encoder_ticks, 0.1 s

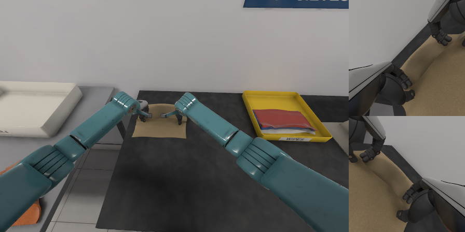R joints 57 -1 -52 54 11 -62 45, 631 -24 795, 0 0 -100, 100 4 0, 30, tips 15 22 125, 21 68 125, 4 67 125. L joints 53 17 -48 66 24 -58 30, 638 149 794, 0 0 -100, -99 12 0, 11, tips 16 -33 123, 21 -58 123, 4 -61 124. Torso joints 299. Base. Head 0 48. Camera 149 0 1353, 67 0 -74, 0 -100 0
2691,2037,1452,2667,2176,1345,2557,30,15,22,125,21,68,125,4,67,125,2650,2241,1499,2799,2324,1386,2392,11,16,-33,123,21,-58,123,4,-61,124,299,0,0,2048,2048,2595

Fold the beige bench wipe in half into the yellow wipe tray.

2688,2039,1451,2671,2173,1344,2559,20,15,28,125,21,63,125,4,62,125,2648,2243,1499,2804,2323,1383,2394,7,16,-36,123,21,-57,123,4,-59,124,299,0,0,2048,2048,2595
